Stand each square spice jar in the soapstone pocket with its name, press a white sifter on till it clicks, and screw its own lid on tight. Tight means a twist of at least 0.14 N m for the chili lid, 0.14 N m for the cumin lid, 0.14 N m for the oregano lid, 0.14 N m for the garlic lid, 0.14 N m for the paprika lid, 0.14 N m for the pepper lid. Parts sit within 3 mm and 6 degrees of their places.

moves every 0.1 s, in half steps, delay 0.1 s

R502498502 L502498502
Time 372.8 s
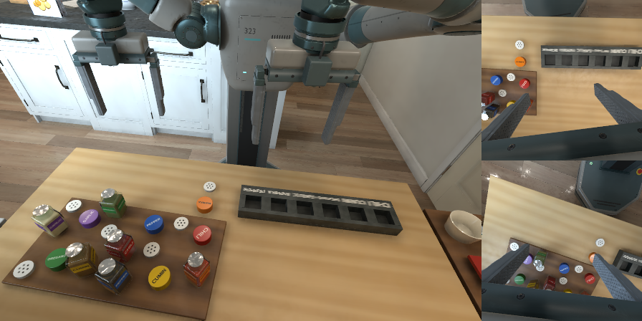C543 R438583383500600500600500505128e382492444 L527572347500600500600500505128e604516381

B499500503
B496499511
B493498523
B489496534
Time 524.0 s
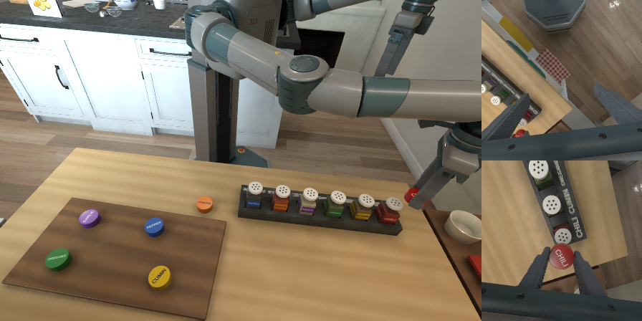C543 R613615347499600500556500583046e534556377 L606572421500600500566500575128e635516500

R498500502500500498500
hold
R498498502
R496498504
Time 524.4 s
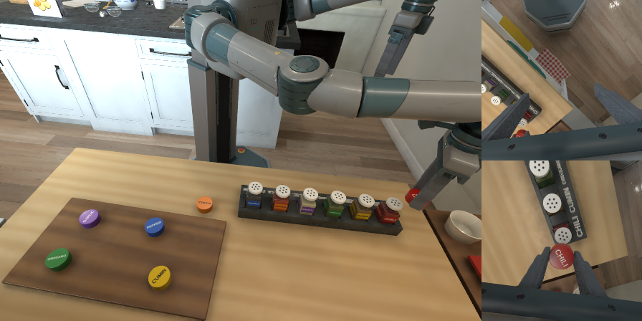C543 R613615346500600500556500583046e534556377 L606572421500600500566500575128e635516500

R488500508500492500500
R478504517500484500500
R469508521500476500500
R465514523500472500500
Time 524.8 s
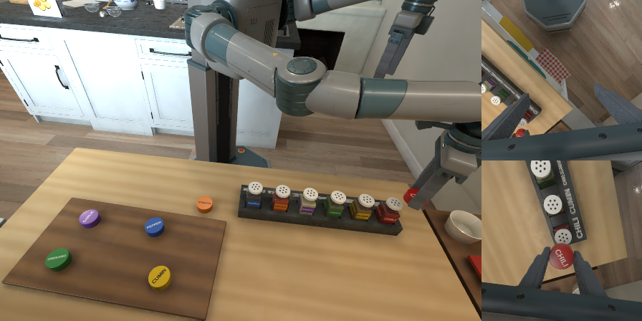C543 R612615347500600500553500585046e532557376 L606572421500600500566500575128e635516500

R469518521502476500500
R476522517502482500500
R486522512
R494518506
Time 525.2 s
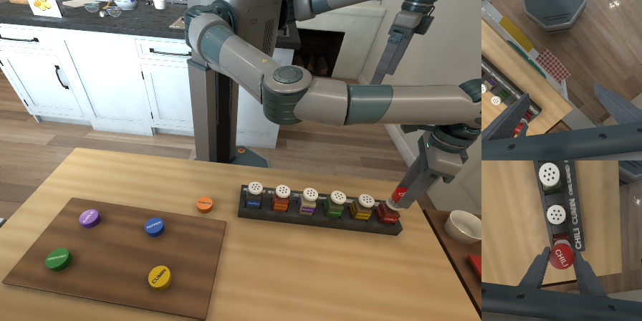C543 R608618350500600500541500591046e525560371 L605572421500600500566500575128e635516500

R498516504
R498514502
R498516504
R498518504
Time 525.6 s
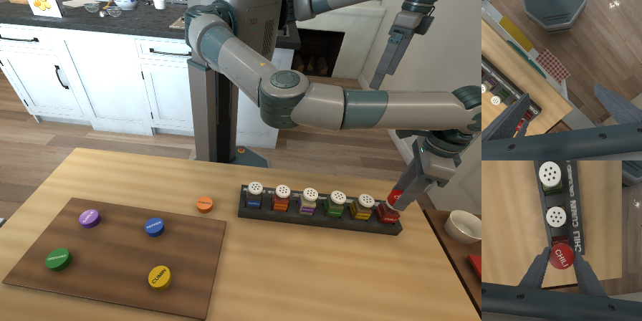C543 R607621351500600500539499592046e524562371 L605572421500600500566500575128e635516500

R498520502
R498520502
hold
R500506502498504500500
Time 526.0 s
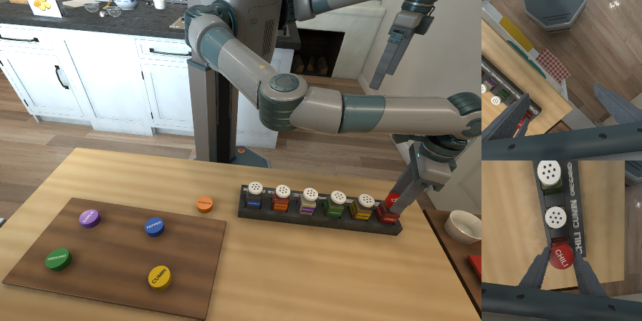C543 R607625351500600500539500592046e524564371 L605572421500600500566500575128e635516500

R500502504500528500500
R500502502500560500500
R500502502500596500500
R500502502500624500500
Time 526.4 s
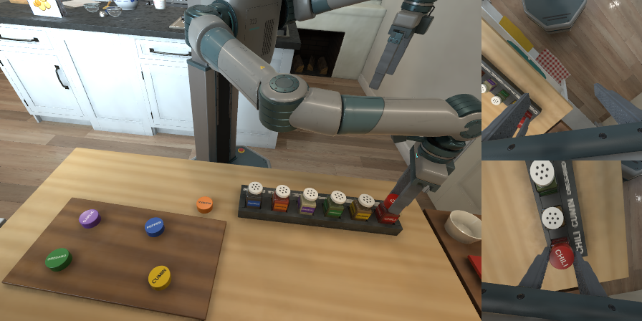C543 R607626351500600500550500586046e524564371 L605572421500600500566500575128e635516500

R500502502500640500500
R498502502500648500500
R498502502500652500500
R498502502500652500500
